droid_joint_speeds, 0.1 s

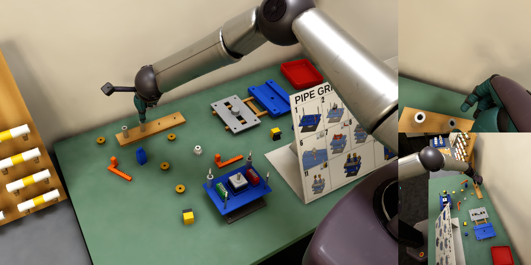R joints 6 80 36 60 83 -39 -80, 755 95 84, 5 9 -99, 89 -46 0, 16, tips 15 25 124, 15 69 126, 6 44 74, -10 41 66, -22 39 60. Torso joints 826. Camera 64 433 807, 53 -43 -73, -63 -78 0

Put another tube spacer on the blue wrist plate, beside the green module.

[-0.06, 0.16, -0.04, -0.14, -0.06, 0.05, 0.05, 0.90, 0.000, 0.040, -0.010, 0.010, -0.050, -0.010, 0.001, -0.010, -0.010, 0.000, 0.000, -0.011, 0.000, 0.000, 0.000, 0.000]
